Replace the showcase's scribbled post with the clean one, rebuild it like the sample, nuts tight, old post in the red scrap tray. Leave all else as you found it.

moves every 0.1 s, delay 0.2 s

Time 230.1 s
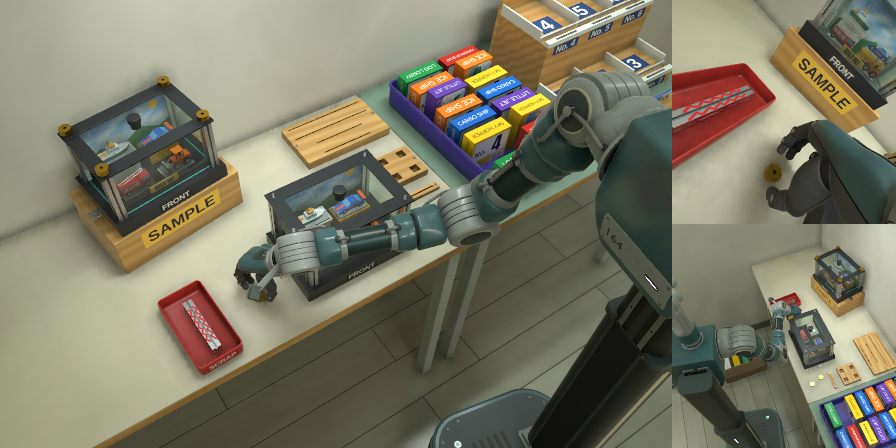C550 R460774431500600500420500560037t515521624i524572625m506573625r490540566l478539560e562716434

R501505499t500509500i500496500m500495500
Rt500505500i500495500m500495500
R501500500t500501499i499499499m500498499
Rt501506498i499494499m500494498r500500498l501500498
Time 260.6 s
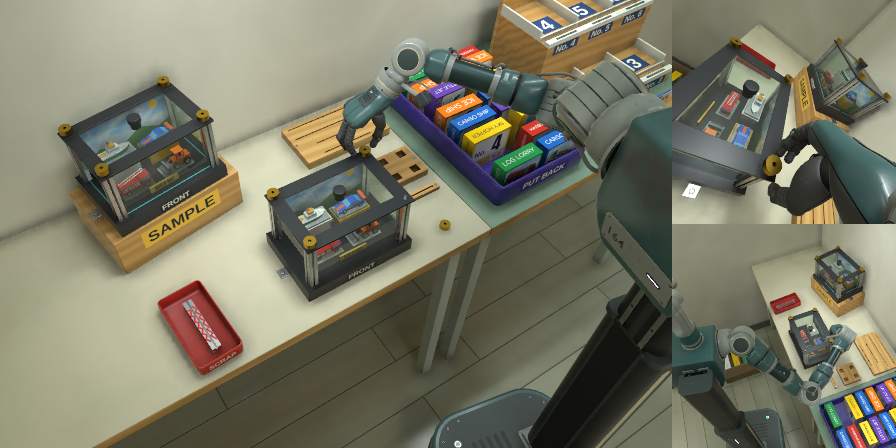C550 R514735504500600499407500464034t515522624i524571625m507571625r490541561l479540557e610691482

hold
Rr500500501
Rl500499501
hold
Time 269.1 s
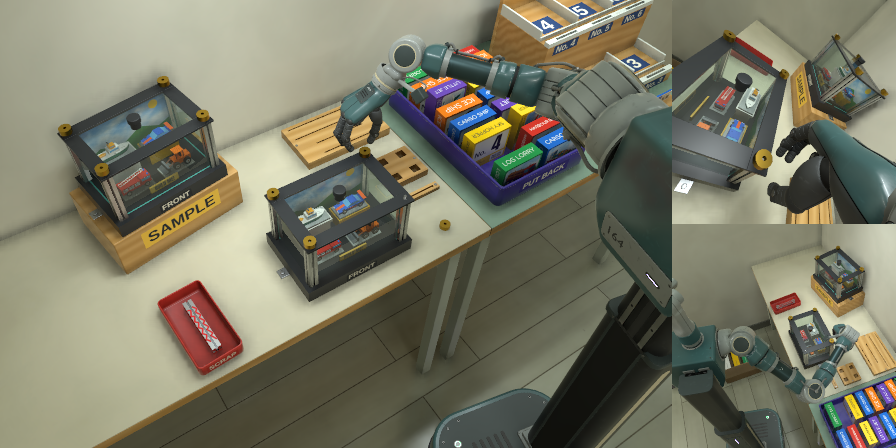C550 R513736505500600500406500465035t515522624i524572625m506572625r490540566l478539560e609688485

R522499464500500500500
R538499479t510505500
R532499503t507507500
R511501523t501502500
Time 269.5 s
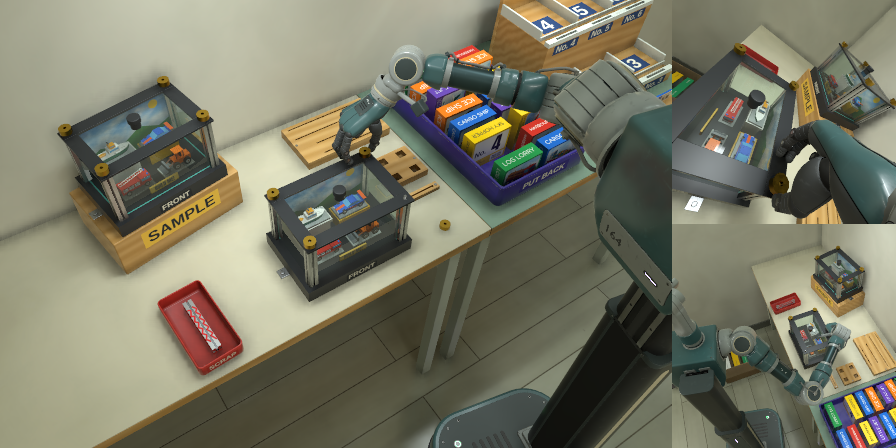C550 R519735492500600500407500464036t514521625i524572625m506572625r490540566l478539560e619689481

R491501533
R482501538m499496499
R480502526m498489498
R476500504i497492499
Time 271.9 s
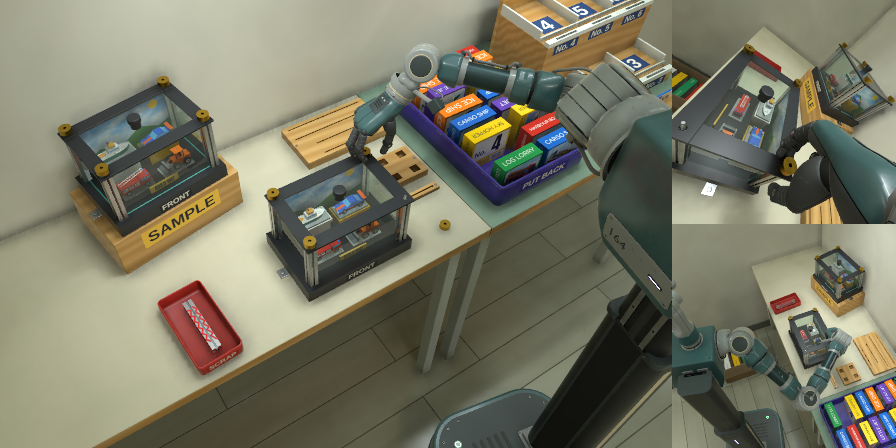C550 R519735500500600499407500463038t515522625i525575626m506575626r490540566l478539560e615687484

R485498477
R501497458e512502495
R519499460
R530499477
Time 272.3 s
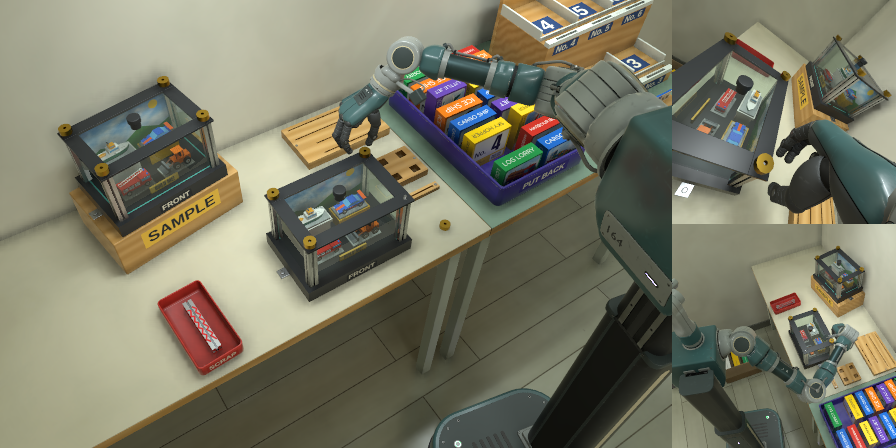C550 R513736500500600500407500464035t514522625i524571625m506571625r490540566l478539560e613687484

R523500503
R505501522
R490501532
R485500537
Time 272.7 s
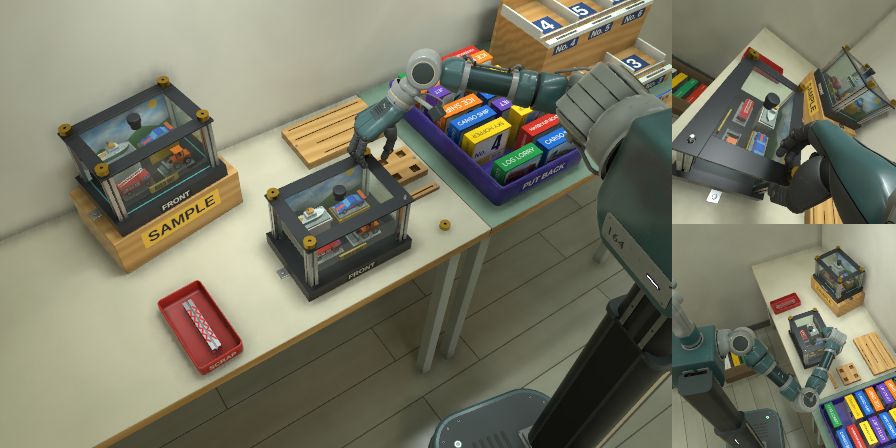C550 R522735495500600499407500464036t515522625i524571625m507574626r490540566l478539560e620687482

R486501528m499493498
R487500511m500498499
R489498496
Rm500501500
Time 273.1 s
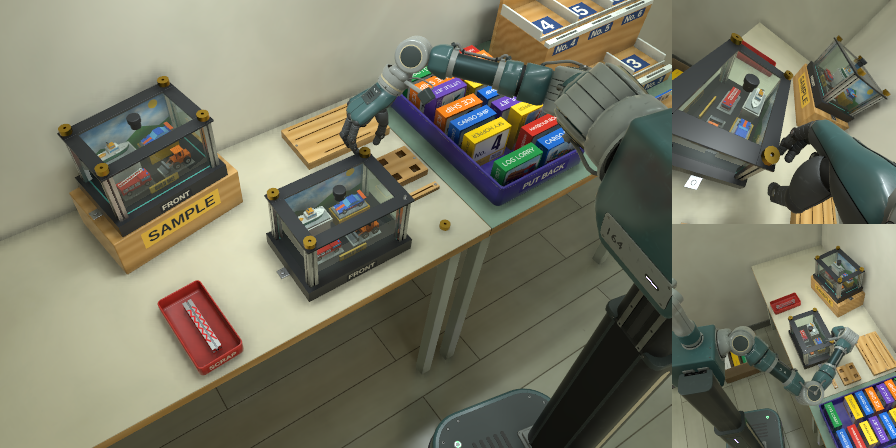C550 R516736506500600499407500464034t515522625i524572625m506571625r490540566l478539560e612686486

hold
hold
hold
hold
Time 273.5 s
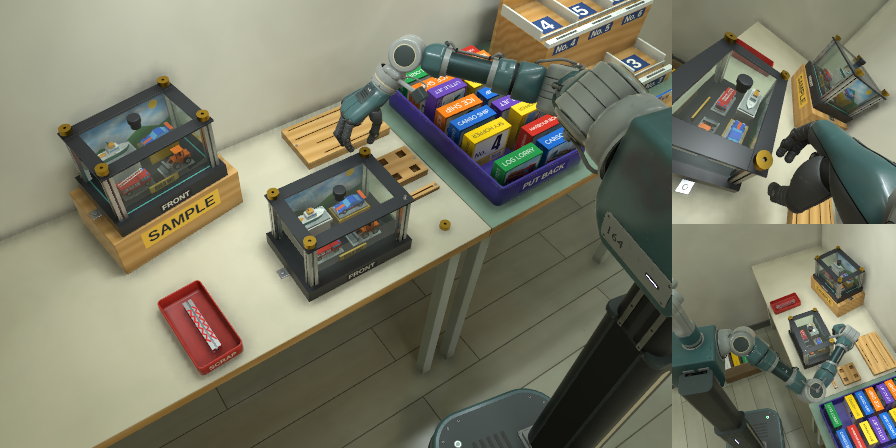C550 R514736505500600500407500464034t515522625i524571625m506572625r490540566l478539560e611686486

R495499494
R492499487
R500499471
R514499459
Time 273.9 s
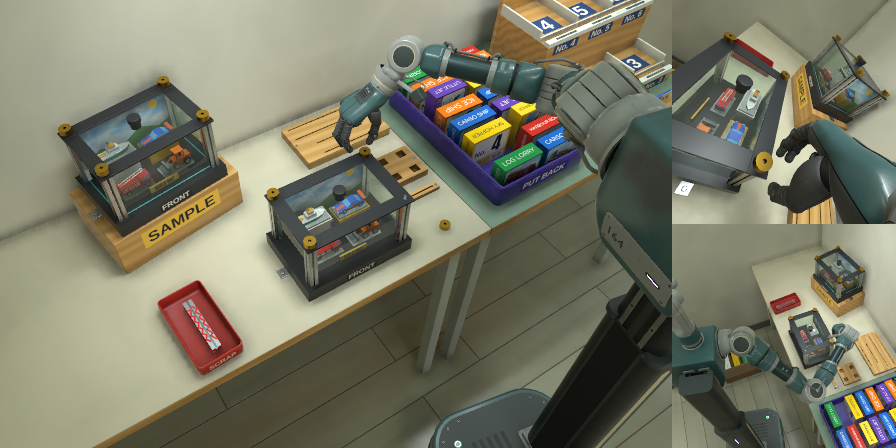C550 R512735503500600500407500464034t515522625i524571625m506572625r490540566l478539560e610686486

R527499469
R529499488t507505500
R515500513t502501500
R497501528
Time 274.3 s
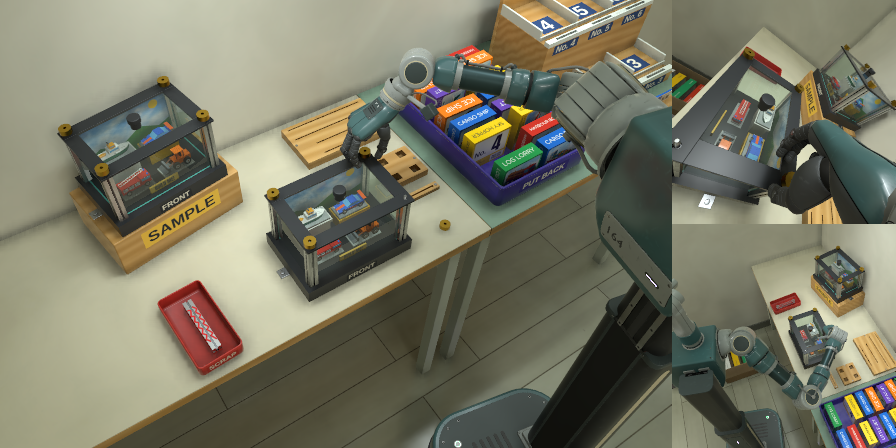C550 R521735492500600500407500464035t515522625i524571625m506572625r490540566l478539560e621688481

R486501535t499500500
R484501535m498494499
R481500515m499495500
R480498490m500499500e485497506
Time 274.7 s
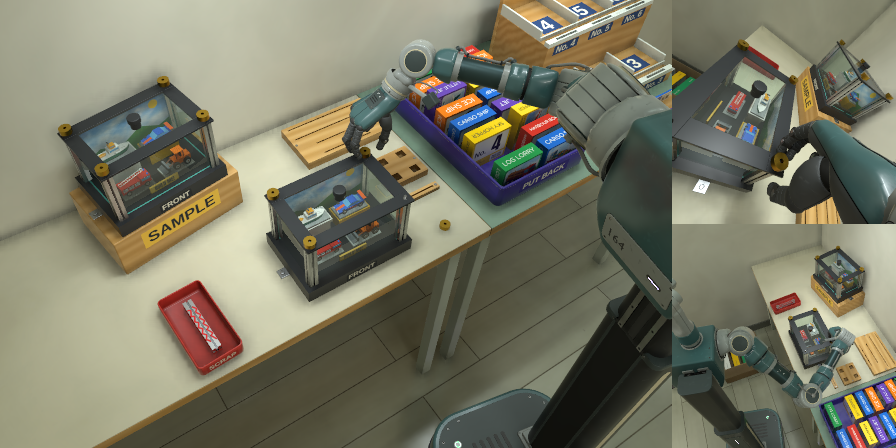C550 R517736504500600499407500464036t515522625i524574626m506573625r490540566l478539560e614686485

R493497466
R511498456
R525500469
R528500490t505505499
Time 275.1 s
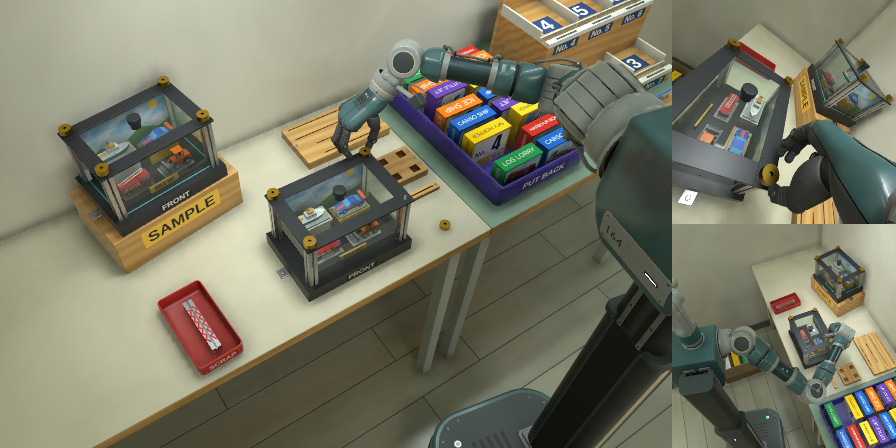C550 R515735496500600500407500464038t511518625i524571625m506571625r490540566l478539560e615686485

R515501514t501501500
R498500528
R486500534
R485500536m498493499
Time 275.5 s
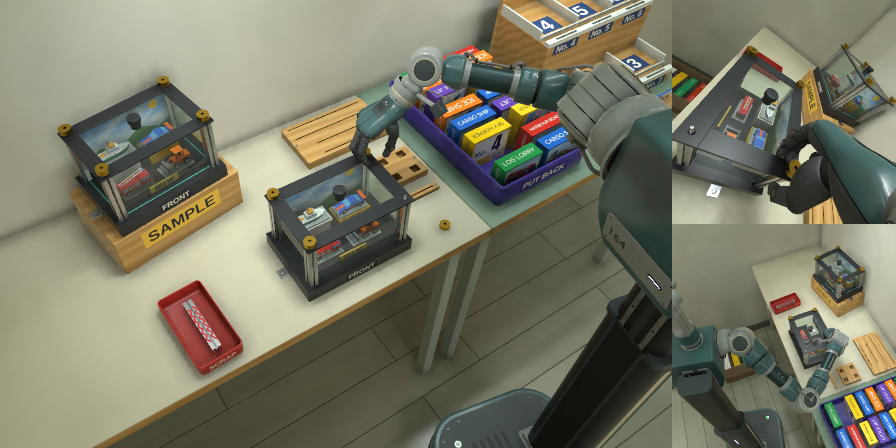C550 R521735497500600499407500463038t515522624i524571625m508578626r490540566l478539560e619686483

R486500521501501500500m499495499
R488499500501498500500m500499500
R497499480501486501500
R506500472500475501500m500501500
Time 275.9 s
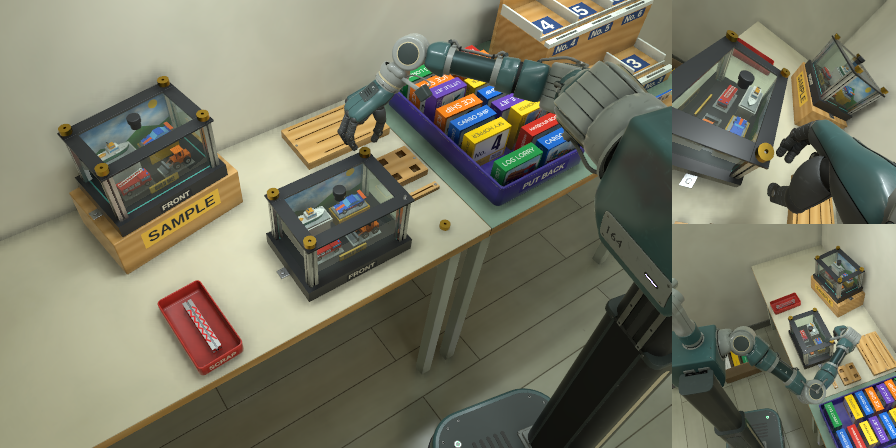C550 R515736506500600500407500463034t515522625i524571625m506571625r490540566l478539560e612685486

R507501480500480500500
hold
R501500499500498500500
R500499499
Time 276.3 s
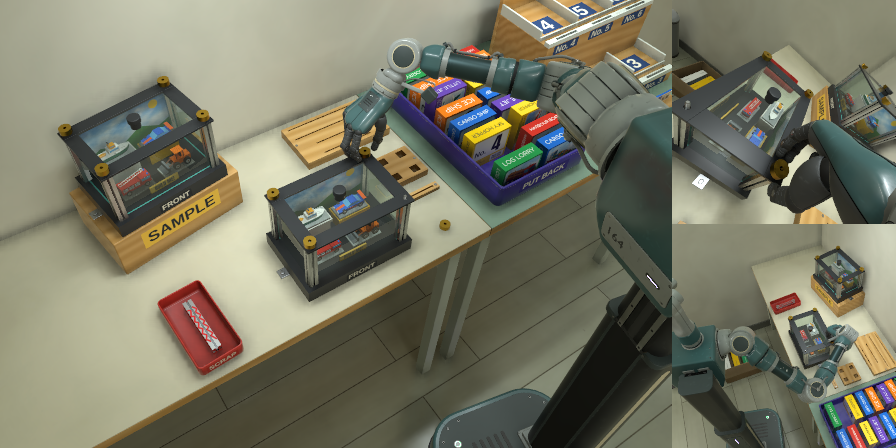C550 R517736499500600500419500442035t515522625i524571625m506572625r490540566l478539560e611685487

hold
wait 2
Rt500507500i500495500m500495500
Rt500511500i500489500m500489500
R500500499500499500500t500506499i500498500m500498500
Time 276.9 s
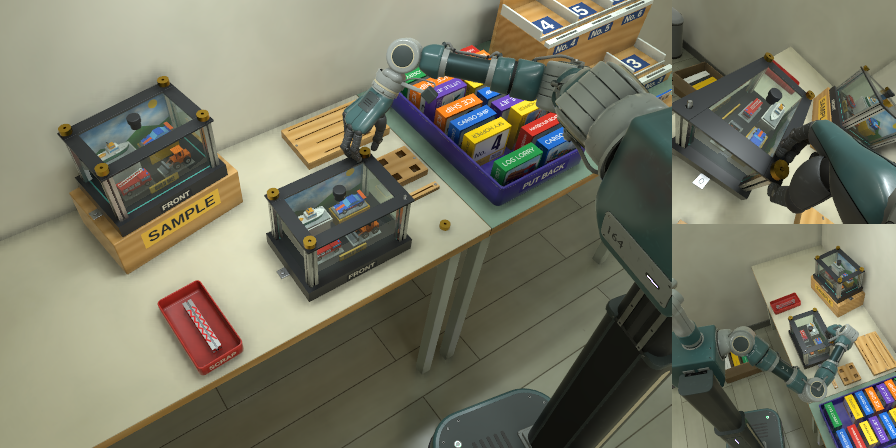C550 R517736499500600500419500441035t515522625i524571625m506572625r490540566l478539560e610685487

Rt501515496i499493498m500493498r500500498l501501498
Rt502524491i498490496m500490495r500500497
R500499499500504500500t503530488i498486495m499486494l501500497
R500499498500516500500r500500497l501500497
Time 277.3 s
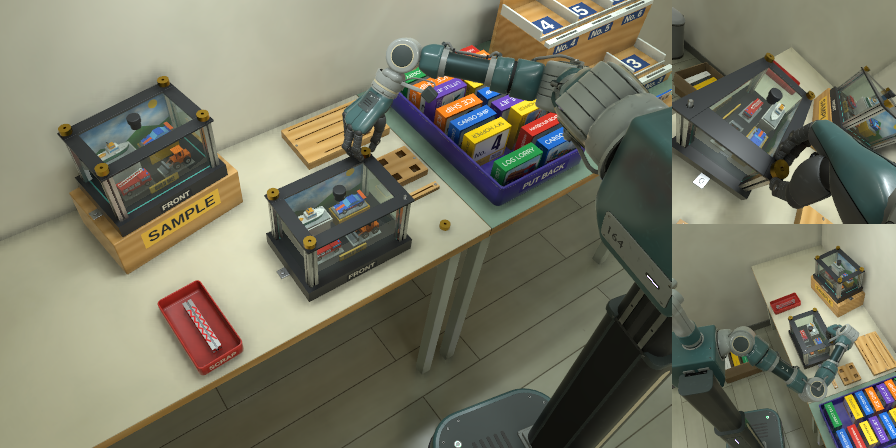C550 R517736499500600500420500440020t515530624i523565625m506565625r490540565l479539559e610685487

R500499498500529500500i498486496r500500497
R499499499500535500500l500500498
R499499500500535500500t507528489r500500497l500500498
R499499500501529500500m500487495l500500498
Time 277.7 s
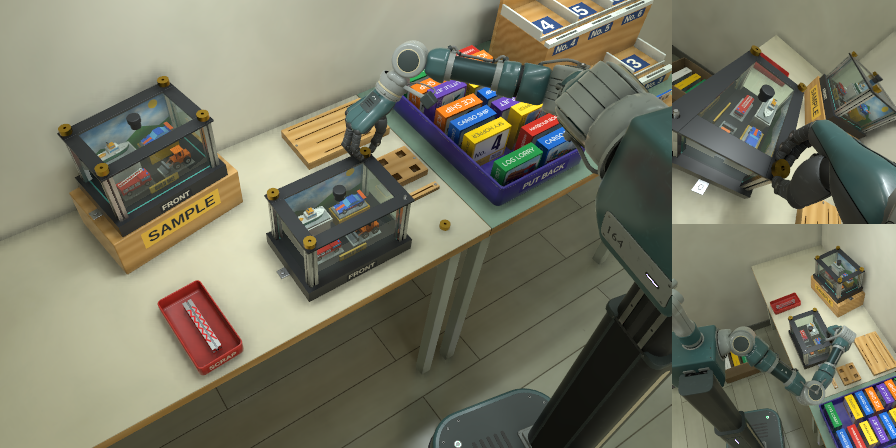C550 R517736498500600499406500465017t512532623i523563624m505564624r491540561l479539556e617687483

R499499500501521500500
R499499501500512500500t510528488r499501498l500501498
hold
hold
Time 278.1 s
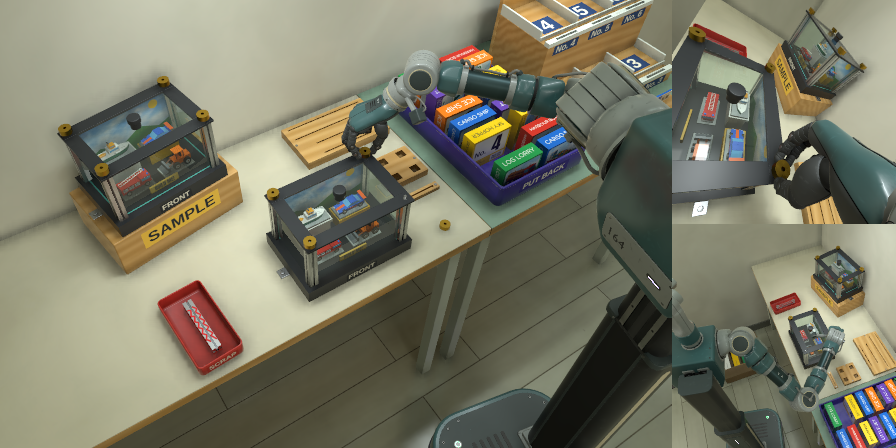C550 R517736498500600500400500500016t510532623i524562625m506564625r491540559l479540553e620690479

R499499501501501500500t509522492i498491497m499490496
Rt503508498i499497499m500496499
Rt500499500i500501500m500501500r500500501
R499498501t500499500
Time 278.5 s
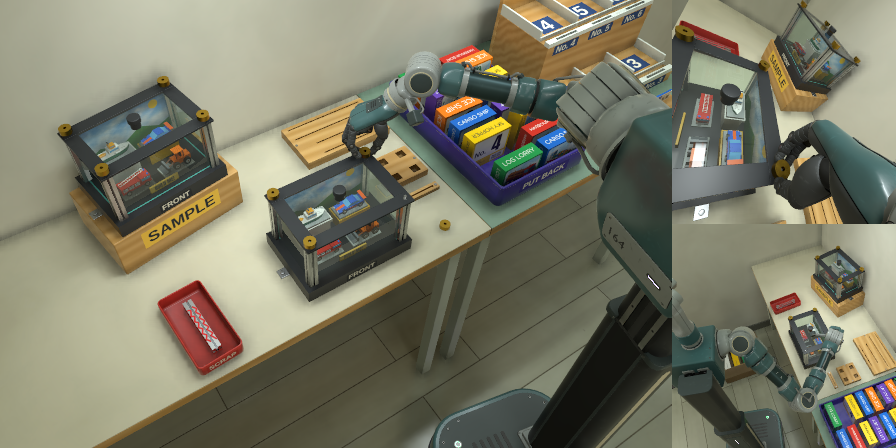C550 R517736498500600499400500502017t510532623i524562625m506564625r490541557l479540552e620690479

R500497500t500499500i500502500m500502500
R501494499t500499500i500502500m500503500
R503485498t501494500i500506500m500506500r500500501l500500501
R507477496500498499500t503488500i500513500m500511500r500500503l500499504
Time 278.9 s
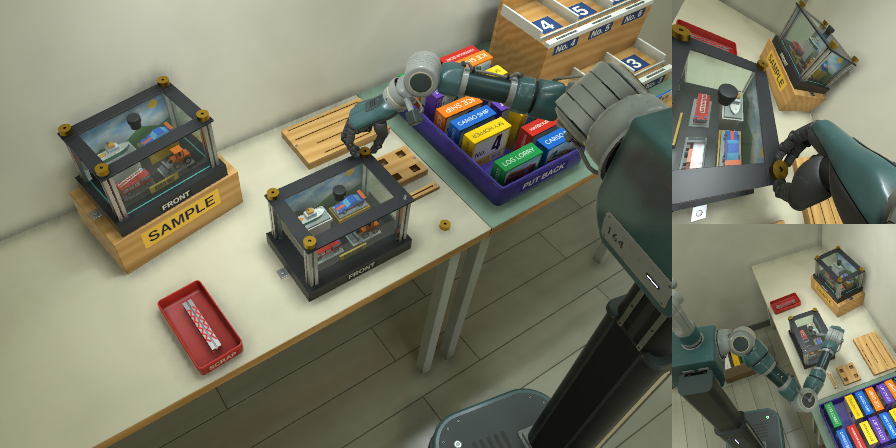C550 R517735499500600500400500503022t510529624i524565625m506566625r490541558l479540552e620690479

R519477491500492500500t504484500i500516500m500516500r500500504l500499503
R533482486500485500500t503486500i500513500m500514500e525493493
R549491480500479500500t502491500m500507500r500500502l501499503e532504478
R558497476500475500500r500500502e534513466
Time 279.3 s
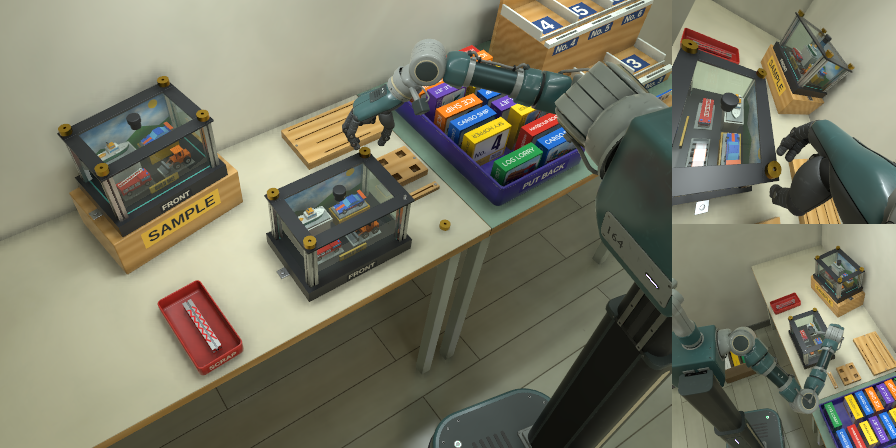C550 R522727497500600500400500495048t513516624i524579625m506579625r490540561l478540555e627687479

R563503474500473500500r500500502e532515460
R562508475500473499500r500500502l500500502e535499468
R556520477500475499500r500500502e534489476
R548533481500479499500r500500502
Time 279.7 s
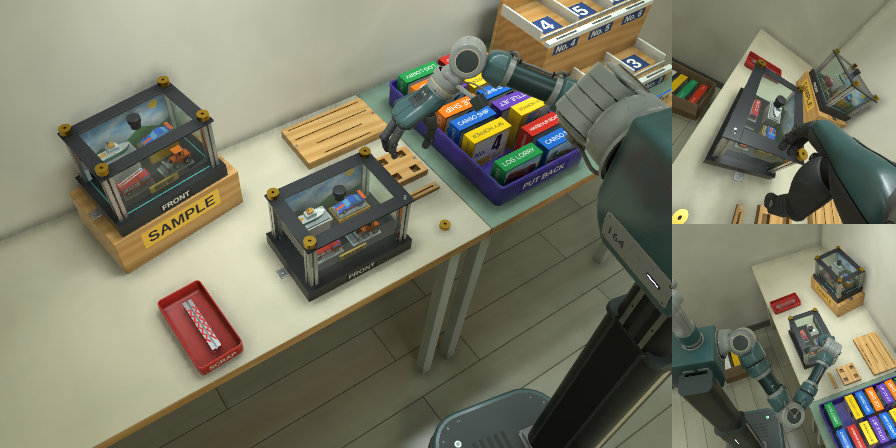C550 R546726487499600500408499461059t514510624i524583625m506584625r490540564l479539558e642690464

R533550486499485500500
R518560491499491500500
R506563495
R501559498
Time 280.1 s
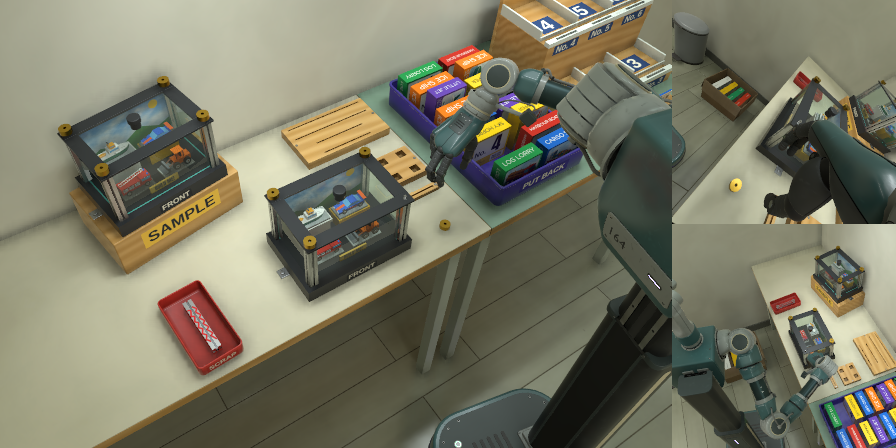C550 R564742481499600500421499438059t514509624i524583625m506584625r490540566l479539559e649690455

R500546498
R500530498
R500515499
hold
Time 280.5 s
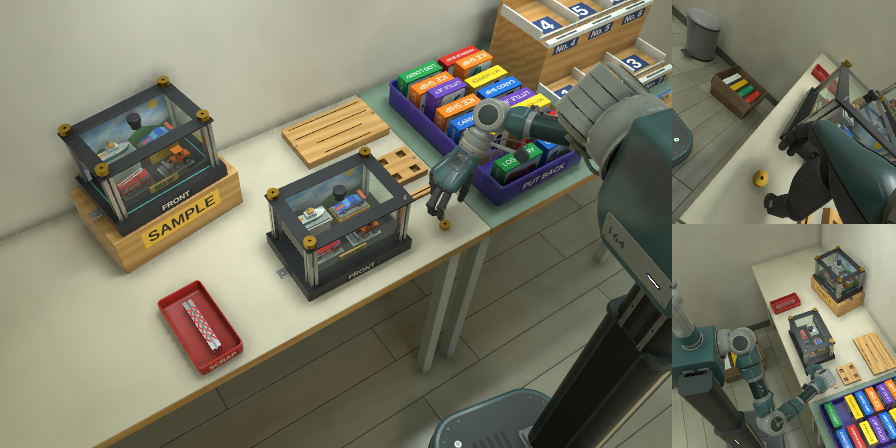C550 R565764480500600499422499437059t514509624i524583625m506584625r490540566l479539559e645697452

hold
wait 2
R499499499
hold
R499499499
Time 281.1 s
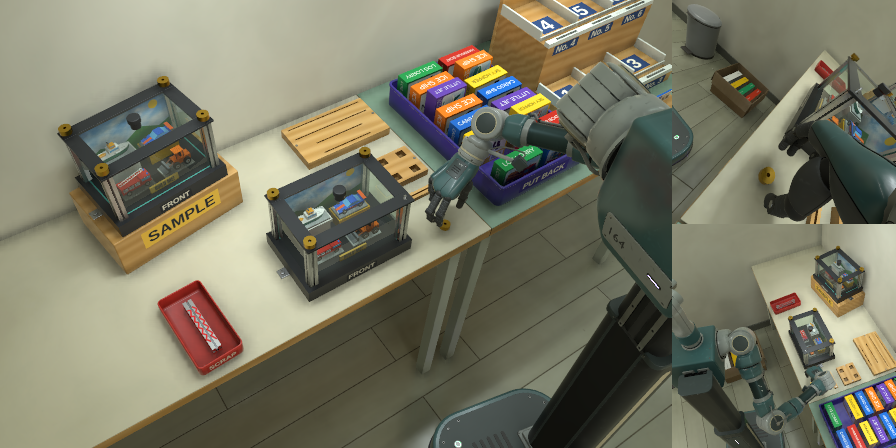C550 R565766480500600500422500437059t514509624i524583625m506584625r490540566l479539559e644697452

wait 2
R499508499500499500500t501504500i500497500m500498500
R499517499t501510500i500491500m500492500
R498521499t501513500i500487500m500488500
R499519500t500512500i500488500m500488500
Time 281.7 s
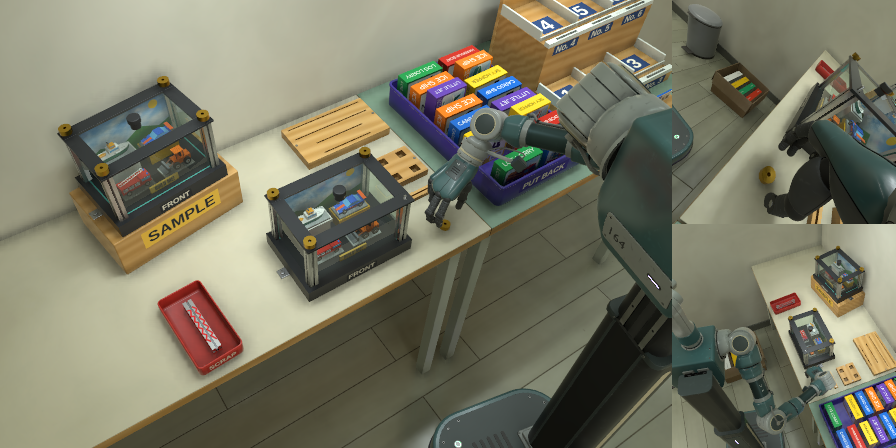C550 R565770480500600500423499436053t515513624i524580625m506581625r490540566l479539559e643698452

R500515499t500510500i500488500m500489500
R500510499t500509500i500489500m500489500
R500506499t500509500i500495500m500494500
Rt500504500i499496500m500495500
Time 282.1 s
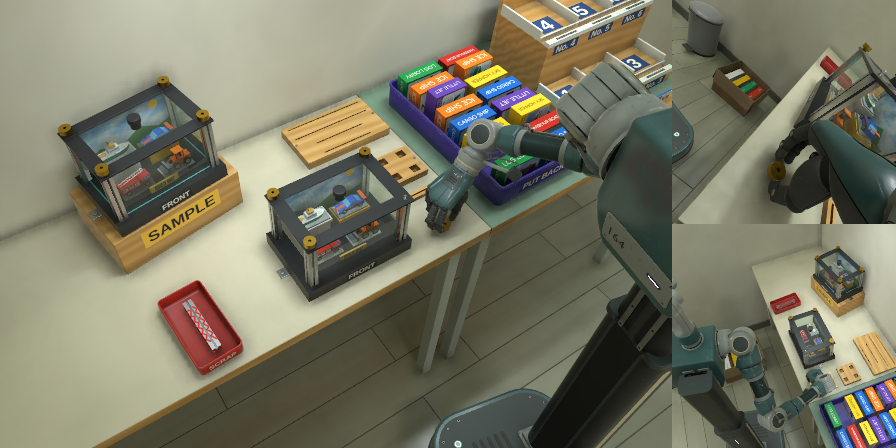C550 R565776480500600500423500436024t515526624i524565625m506566625r490540566l479539559e641700451

Rt500500499m500500499
R499501499t501506498i499494498m500496498r500500498l500501499
Rt502513496i499492497m500494497r500500497l501500497
Rt501510497i499495498m500497499l501501497
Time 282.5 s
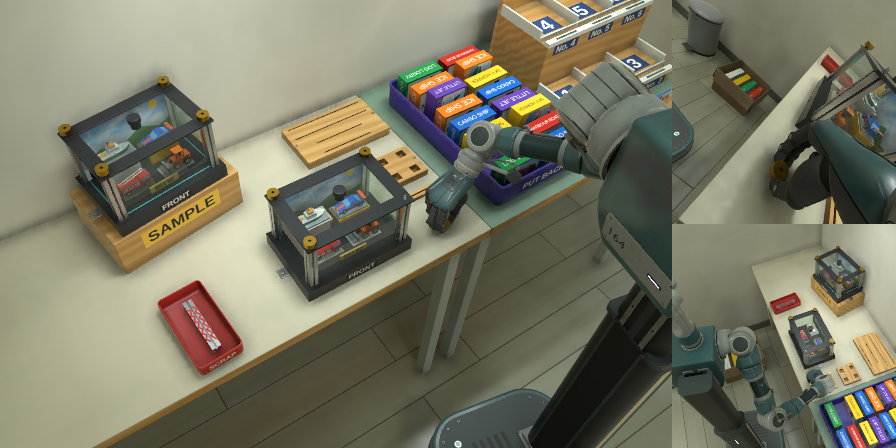C550 R565777480500600500423500436020t515528624i524562625m506563624r490540566l478539559e640700451

Rt501511498i499495499m500497500r500500497
Rt501510498r500500497l501501498
Ri499494499m500496499l500500498
R500498498t501511497i499493498m500495498r500500497l500500498
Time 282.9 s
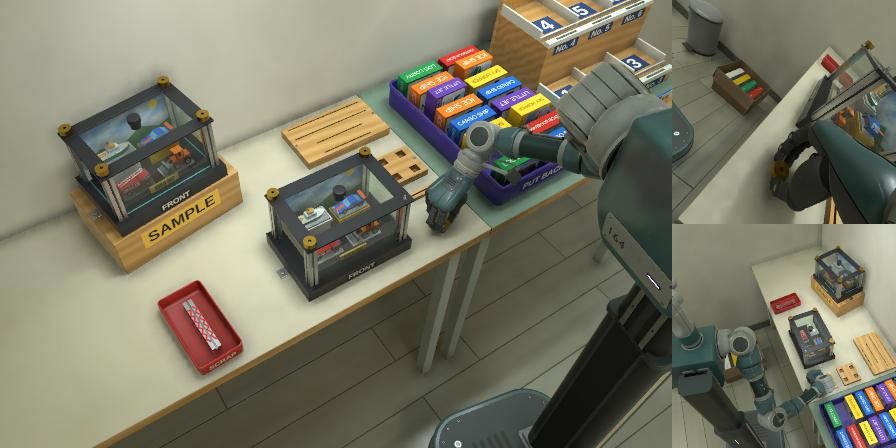C550 R565777480500600500423500436019t515529624i524562625m506563625r490540562l479540556e640700451

R500489498t501513496i499492497l500500498
R500476499t501512497i499493498r500501497l500501498
R500460499t501510497i499494498m500496498l500501498e511488504
R500447499r500501498l500501498e513484506
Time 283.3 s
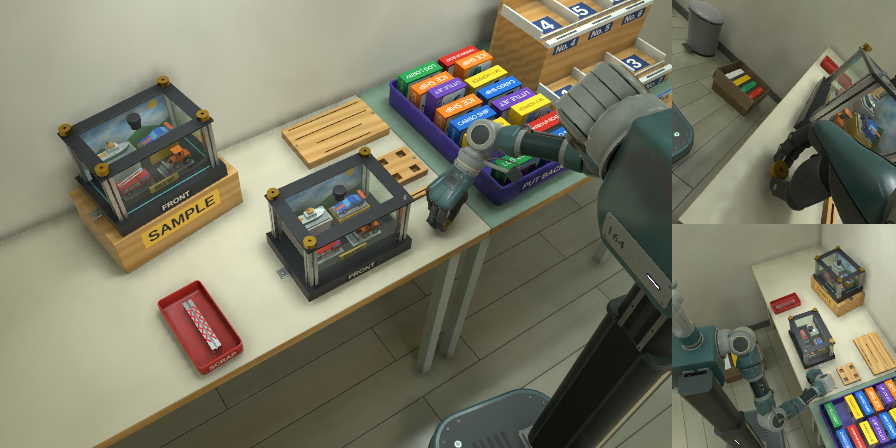C550 R565772480500600500423500436018t515529624i524562625m506562625r490540559l479540553e642699452

R500439499500500499500t502512497i498493498m499495498r500501498e514481510
R499436498t502514496i498492498m499494498l500501499
R494438496500501500500t502515496r499501499
R486443492500503500500t502516496i499490497m500493498r499501499
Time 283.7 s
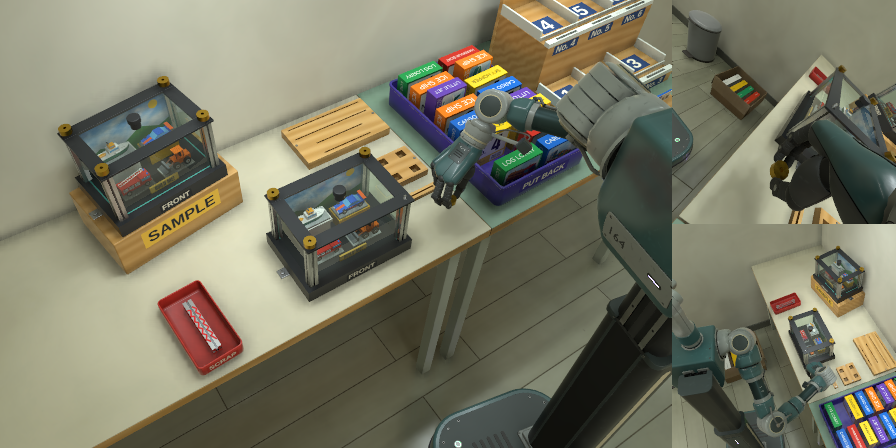C550 R565748480500600500423500436018t515529624i524562625m506562624r490542557l478541551e648691455

R473455485500506500500
R460469480500509500500
R452484476499512500500
R452494476499512500500
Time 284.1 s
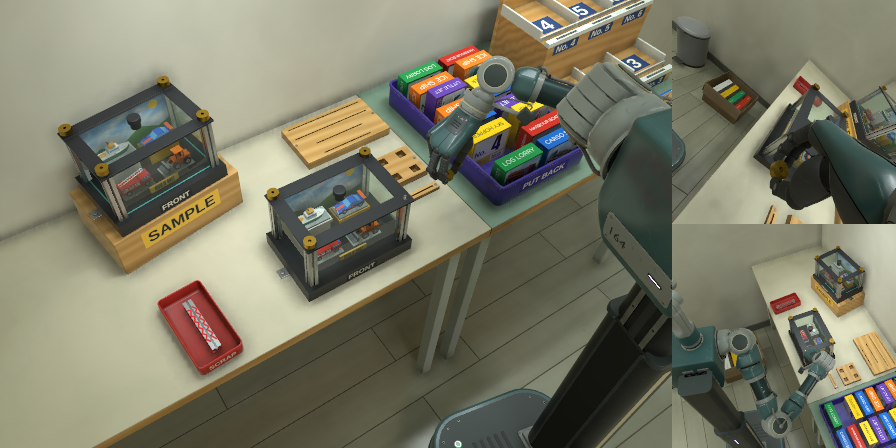C550 R554729475500600500418500443018t515529624i524562626m506562625r490542556l478542551e646688461

R461498480500510500500
R474499486500507500500e479513503
R487499492t501513496i498492497m500494497r500501500
Rt501510497i498493498m500495498
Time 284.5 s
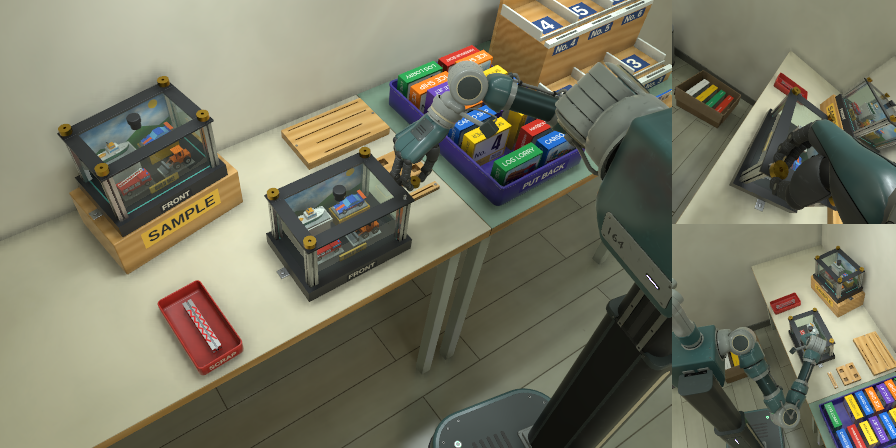C550 R538728468501600500411501455018t515529624i525562626m506562625r490542556l478542551e636695465

hold
R500500499t501511497m500496499
hold
hold
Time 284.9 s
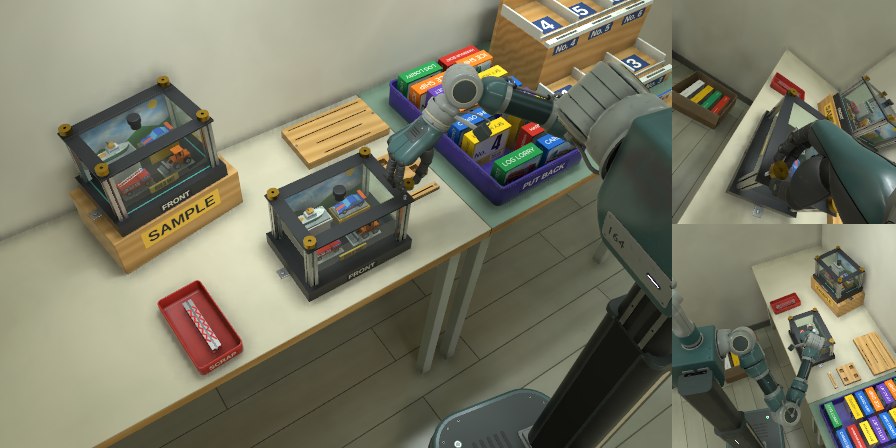C550 R537728467500600499410500456018t515529624i524562625m506562625r490543556l478542551e635695464

hold
R500501498
hold
hold
hold
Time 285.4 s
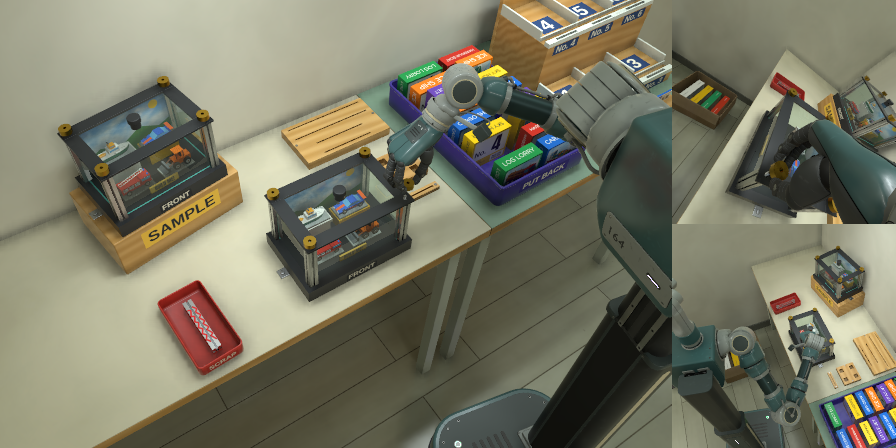C550 R537728467500600499410500456018t515529624i524562626m506562625r490543556l478542551e635695464

R499503498501500501500
R499507498501500502500
R499510498
R500511498
R499508498
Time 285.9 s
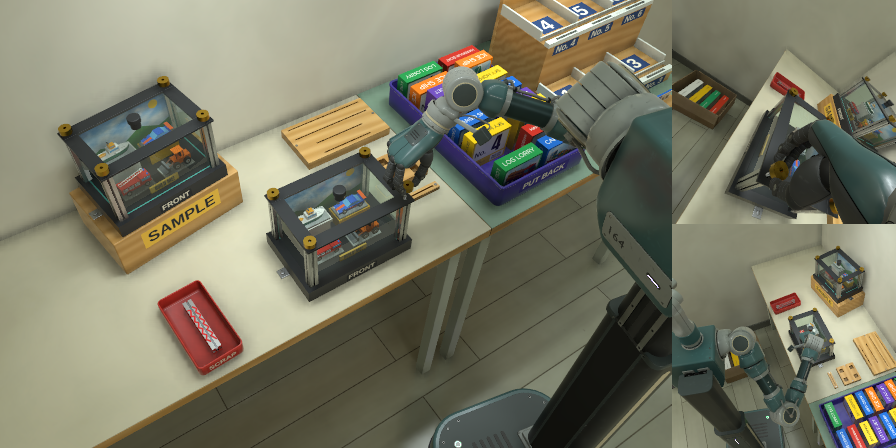C550 R537730467499600500410499456018t515529624i524562626m506562625r490543556l478542551e636696462

R499505499
R499503500
hold
R499500500
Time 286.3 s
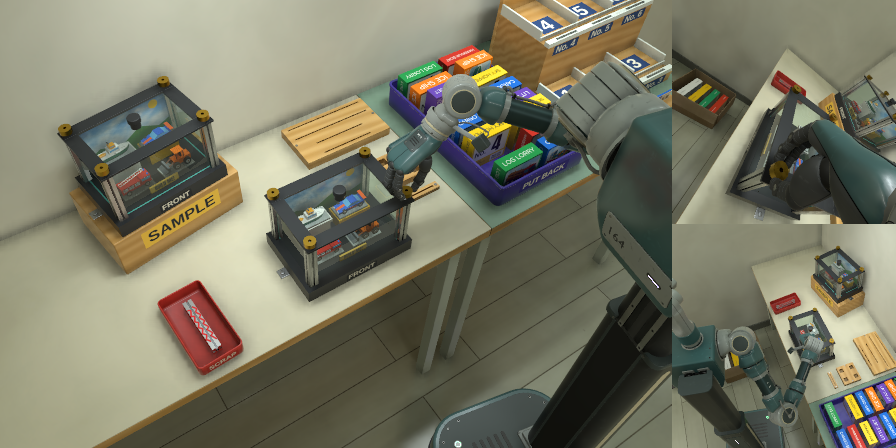C550 R537733467499600500410499456018t515529624i524562626m506562625r490543556l478542551e636697462

R498501499
R499501498
R500501497
hold
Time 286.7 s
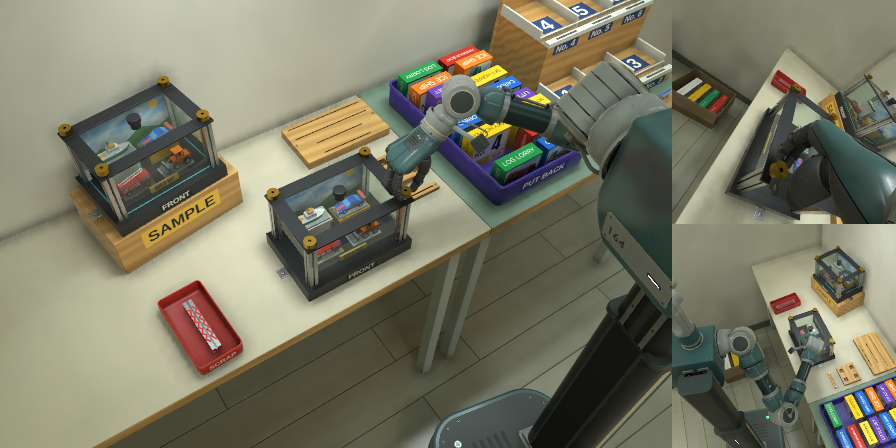C550 R536734467499600500410499456018t515529624i524562626m506562625r490543556l478542551e635697462

R501501499
R500502500
R500503500
hold
